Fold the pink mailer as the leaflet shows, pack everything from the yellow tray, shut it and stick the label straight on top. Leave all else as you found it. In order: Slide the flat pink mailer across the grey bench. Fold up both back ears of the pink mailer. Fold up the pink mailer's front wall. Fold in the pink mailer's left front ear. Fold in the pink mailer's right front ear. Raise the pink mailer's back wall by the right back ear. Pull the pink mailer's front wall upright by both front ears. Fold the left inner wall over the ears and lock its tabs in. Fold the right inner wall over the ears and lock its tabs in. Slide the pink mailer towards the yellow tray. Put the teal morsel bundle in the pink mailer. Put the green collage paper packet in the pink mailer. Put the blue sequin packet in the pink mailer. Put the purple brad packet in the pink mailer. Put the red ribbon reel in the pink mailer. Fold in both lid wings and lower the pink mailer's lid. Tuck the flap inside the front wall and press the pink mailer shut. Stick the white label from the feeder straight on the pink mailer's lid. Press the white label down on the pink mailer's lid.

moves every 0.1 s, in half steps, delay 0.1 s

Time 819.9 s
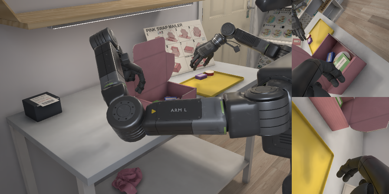C523 R566613617469586541419499441062t515509624i524585625m506585626r490540566l479539560e651591561 L482596496488599508420495441050t515486624i524420625m507421625r490460567l478461560e486584416

R532508565504486500500
R515502526
hold
hold
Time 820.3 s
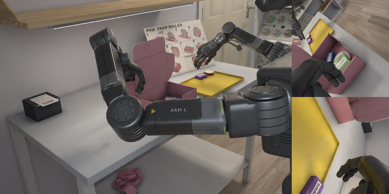C523 R570614626466585540423499436062t515509624i524585625m506585626r490540566l479539560e644588562 L482596496488599508420495441050t515486624i524420625m507421625r490460567l478461560e486584416

hold
R498528496502504498500t500499500i500501500m500501500
R496556496t500497500i500503500m500503500
R498564494500504500500
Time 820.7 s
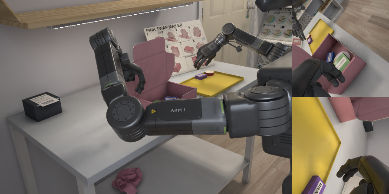C523 R570620625467585541422501437063t515508624i524586625m506586626r490540566l479539560e645591562 L482596496488599508420495441050t515486624i524420625m507421625r490460567l478461560e486584416

R500550496
R502540496e506516498
R500534496
R500520498
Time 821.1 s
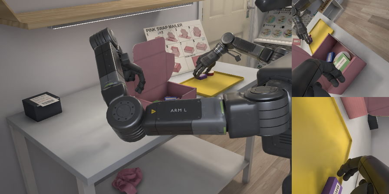C523 R570629625467585541421500438067t515506624i524588625m506588626r490540566l479539560e647595561 L482597496488599508420495441050t515486624i524420625m507421625r490460567l478461560e486584416

R500506498
hold
Rt500504500i500496500m500497500
Rt500509500i501490500m500492500
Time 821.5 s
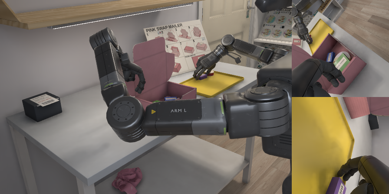C523 R570630625467585541422499438066t515507624i523587625m506587626r490540566l479539560e647596561 L482596496488599508420495441050t515486624i524420625m507421625r490460567l478461560e486584416

Rt500513500i501487500m500488499
Rt500511500i501487500m500488499
Rt500503500i500499500m500499499l500500499
Rt501510499i500498500m500497499r500500497l500500498
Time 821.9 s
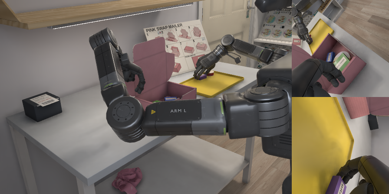C523 R569630625466585541422499438052t515513625i523580625m506580625r490540566l479539560e647596561 L482597495488599508420495441050t515486624i524420625m507421625r490460567l478461560e486584416

Rt501518498i500495500m500495499l501500497
Rm500493499r500500497
Rt501517497i500490499m500490498r500500497l501501497
Rm499489498r500500497
R502500500r500500497l500500498
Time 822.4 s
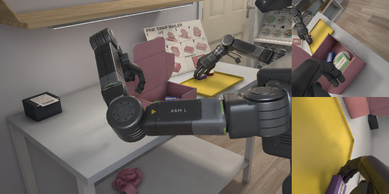C523 R569630625467585541422499438050t515516624i523581625m506581625r490540561l479539555e647596561 L482596496488599508420495441050t515486624i524420625m507421625r490460567l478461560e486584417

R502490500t501517497r500500497l500500498
R502476500
R502456498m500490498r500501497l500501498
R502440496
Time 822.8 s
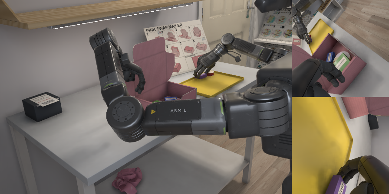C523 R570626625467585541421500438050t515515624i523580625m506580625r490540558l479540553e647594561 L482596496488599508420495441050t515486624i524420625m507421625r490460567l478461560e486584416

R500430496
R500432496r499501499l500501499
R500454498
hold
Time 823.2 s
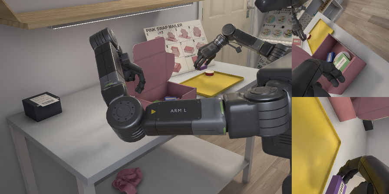C523 R570614625467585542421500438050t515515624i524580625m506580625r490541557l478541552e646589562 L482596496488599508420495441050t515486624i524420625m507421625r490460567l478461560e486584416

Rt500518497r500502499l500501499
hold
hold
R479486457502508498500
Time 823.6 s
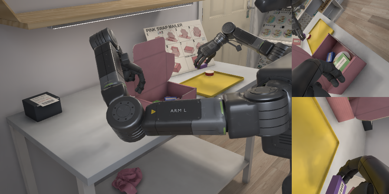C523 R570614625467585541421500438050t515515624i524580625m506580625r490543556l478542551e646589562 L482596496488599508420495441050t515486624i524420625m507421625r490460567l478461560e486584416

R459478413502514498500e546514495
R448470384502516498500e550508494
R452464379500518498500
R452462375500522498500
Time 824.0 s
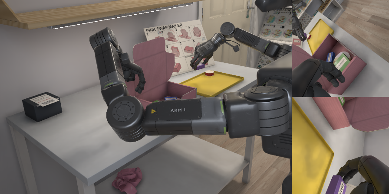C523 R562609606474585546415503447050t515515624i524580625m506580625r490543556l478542551e655591561 L482596496488599508420495441050t515486624i524420625m507421625r490460567l478461560e486584416

R454458377500524500500
R454458377500524500500
R452460377498526500500
R444468382498528502500
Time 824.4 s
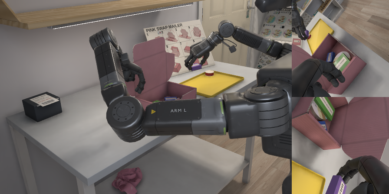C523 R553602582483585550407503462050t515515624i524580625m506580625r490543556l478542551e653589562 L482596496488599508420495441050t515486624i524420625m507421625r490460567l478461560e486584416

R434478384500528502500
R421494394500528502500
R409508405500528502500
R399528419498526502500
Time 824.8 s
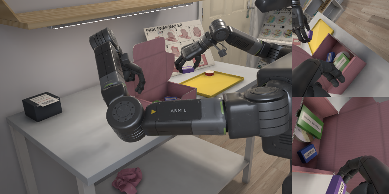C523 R538601561492585552402502481050t515515624i524580625m506580625r490543556l478542551e633589561 L482596496488599508420495441050t515486624i524420625m507421625r490460567l478461560e486584416

R398542433500524504500e385512472
R423562454500516504500
R457576475500508502500
R488582492
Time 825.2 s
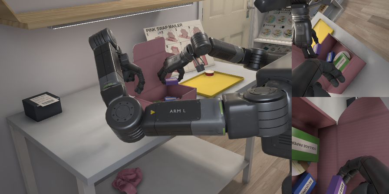C523 R522612551497585553400501493050t515515624i524580625m506580625r490543556l478542551e616593556 L482597495488599508420495441050t515486624i524420625m507421625r490460567l478461560e486584416

R500574500
R504558500500500502500
R504544500t501515498i499492500m500492499
R502522500t500506500i500497500m500497500
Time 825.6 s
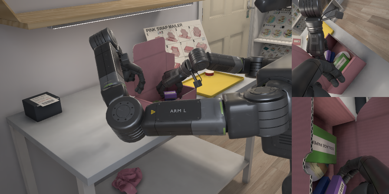C523 R522625550497585553400500494050t515515624i523580625m506580625r490543556l478542551e618600555 L482596495488599508420495441050t515486624i524420625m507421625r490460567l478461560e486584416

R502508500t500499500i500501500m500501500
Rt500499500
Rt500499500i500502500m500502500
Rt500498500i500502500m500502500
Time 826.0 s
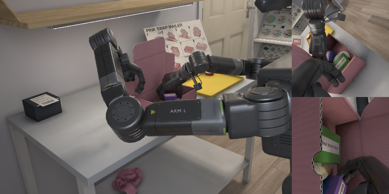C523 R522626550497585553400500493054t514513624i523581625m506582626r490543556l478542551e619601555 L482597495488599508420495441050t515486624i524420625m507421625r490460567l478461560e486584416

Rt500496500i500504500m500504500
Ri500503500m500503500
Rr500499502l500499501
Rr500498506l501498505
Rr500498504l500498504
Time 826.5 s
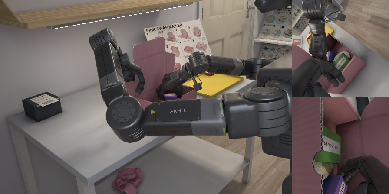C523 R522626550497585553400500494061t514509624i523585625m506585626r490542558l478541552e619601555 L482597495488599508420495441050t515486624i524420625m507421625r490460567l478461560e486584416

Rr500497504l501498506
Rr500498504
Rl501500504
hold
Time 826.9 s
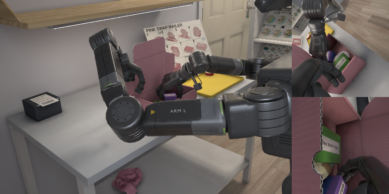C523 R522626550497585553400500494062t514509624i523585625m506585626r490539564l479539559e619601555 L482597495488599508420495441050t515486624i524420625m507421625r490460567l478461560e486584416

Rr500501502l500500501
hold
hold
R504498500
hold
hold
R502498500
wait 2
R502470500
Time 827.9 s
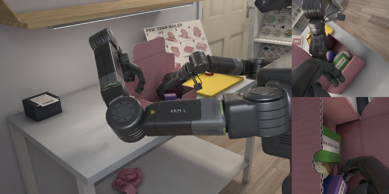C523 R522626551497585553400500493062t514509624i523585625m506585626r490540566l478539559e619601555 L482597495488599508420495441050t515486624i524420625m507421625r490460567l478461560e486584416

R502440500
R502406500
R510396504t501502500i500497500m500497500e488442510
R545414529500490498500t501504500i500498500m500498500
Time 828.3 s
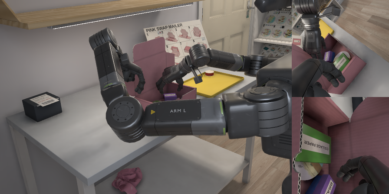C523 R522613551497585553400500493062t514509624i523585625m506585626r490540566l478539559e617593556 L482597495488599508420495441050t515486624i524420625m507421625r490460567l478461560e486584416

R586446559498482496500t500502500m500498500
R611468583498476496500t500505500i500498500m500497499
R611470591498476498500t500499500i500499500m500499500
R603472597498476498500t500499500
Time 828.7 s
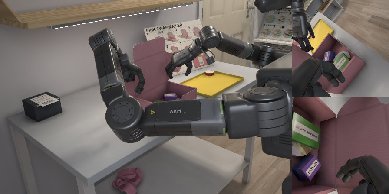C523 R538603563492585552402502481055t515513624i523582625m506582625r490540566l478539559e638589562 L482597496488599508420495441050t515486624i524420625m507421625r490460567l478461560e486584416

R595474603498478498500t500498500
R587482607498478498500
R582488613498480500500
R576498618500482500500
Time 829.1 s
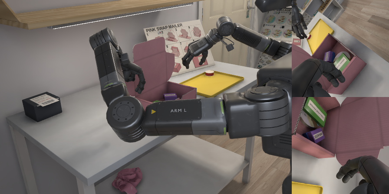C523 R556598584485586548406503466056t515511624i523582625m506582626r490540566l478539559e656587562 L482596495488599508420495441050t515486624i524420625m507421625r490460567l478461560e486584416

R572508618500482500500
R568518618502484500500e514496498
R566528620502486502500
R562536616504488502500
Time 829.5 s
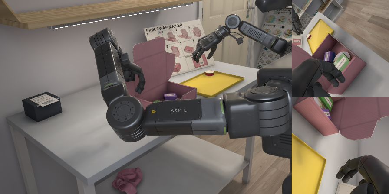C523 R570601608478586546411502455056t515511624i523582625m506582626r490540566l478539559e660587561 L482596496488599508420495441050t515486624i524420625m507421625r490460567l478461560e486584416

R558544612502488502500
R551542596502490502500
R543540583502492502500
R538534569504494500500
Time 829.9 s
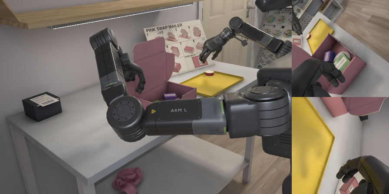C523 R580610630473585544415500448056t515511624i523582625m506582626r490540566l478539559e651586562 L482597496488599508420495441050t515486624i524420625m507421625r490460567l478461560e486584416

R523520541
R508506514
hold
hold
